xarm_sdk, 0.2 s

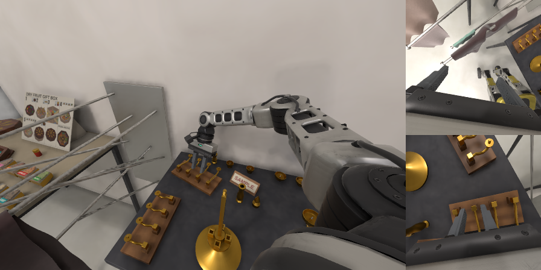R 473 -364 89, -9 36 -93, 97 23 0, 33. L 333 301 398, 16 -5 -99, -32 -95 0, 110. Base. Head -42 33. Camera 106 -60 559, 62 -56 -54, -67 -74 0
right.set_servo_cartesian([473.4, -363.6, 89.4, -180.0, -21.8, 103.4])
right.set_gripper_position(254)
left.set_servo_cartesian([332.6, 301.1, 397.7, 180.0, -9.6, -18.4])
left.set_gripper_position(850)
base.move(0.0, 0.0, 0.0)
head.move(-42.1, 32.7)

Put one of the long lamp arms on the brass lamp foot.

right.set_servo_cartesian([472.7, -364.3, 73.4, -180.0, -21.8, 103.4])
